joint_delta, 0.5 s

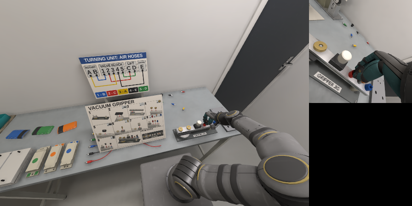R joints -38 -29 -92 129 6 26 -63, 311 -262 954, 3 -1 -100, 100 -6 3, 9, tips 13 26 104, 18 48 106, 3 47 106. Torso joints 545. Base. Camera 17 141 1518, 68 -15 -72, -21 -98 0

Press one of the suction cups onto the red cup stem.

R477491474504494484496491t501515495i499489496m501496499
